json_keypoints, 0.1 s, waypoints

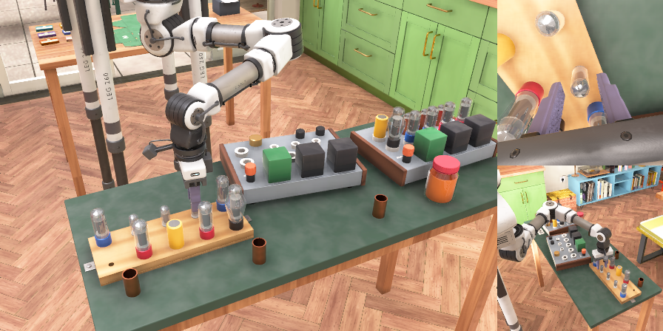R 681 -136 70, 0 0 -100, -96 27 0, 39. Base. Camera 1504 -473 729, -73 42 -54, 51 86 -1
{"arm": {"points": [681.2, -135.9, 189.7, 709.4, -143.6, 69.6, 652.4, -127.5, 69.8]}, "base": [0.0, 0.0, 0.000]}

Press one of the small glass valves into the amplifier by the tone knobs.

{"arm": {"points": [680.6, -135.5, 175.7, 690.6, -138.4, 55.8, 671.2, -132.7, 55.7]}, "base": [0.3, 0.0, 0.000]}
